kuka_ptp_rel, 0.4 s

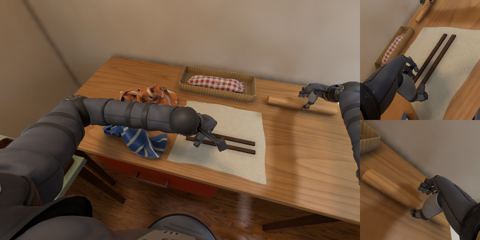R joints 60 30 -35 38 50 -44 -8, 775 -406 887, 17 0 -99, 99 1 17, 57, tips 15 11 124, 21 83 125, 4 83 125, -12 84 122, -27 85 110. L joints 63 31 -82 124 34 -81 64, 439 10 910, 0 0 -100, -90 44 0, 23, tips 17 -21 107, 17 -73 108, 7 -44 74, -10 -40 66, -21 -39 59. Torso joints 703. Base. Head 15 52. Camera 123 19 1408, 60 16 -79, 26 -97 0

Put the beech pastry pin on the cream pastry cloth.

R: PTP_REL {A1 -0.13, A2 -0.58, A3 0.11, A4 -1.37, A5 0.28, A6 1.03, A7 -0.89}
R: GRIP(56.5)
R: SET_middle({middle_x 0.0, middle_y -1.1, middle_z 0.0})
L: PTP_REL {A1 1.19, A2 9.53, A3 0.88, A4 3.96, A5 8.08, A6 10.14, A7 -13.85}
L: GRIP(27.8)
L: SET_thumb({thumb_x -0.5, thumb_y 2.9, thumb_z 0.0})
L: SET_index({index_x -1.2, index_y -3.0, index_z 0.1})
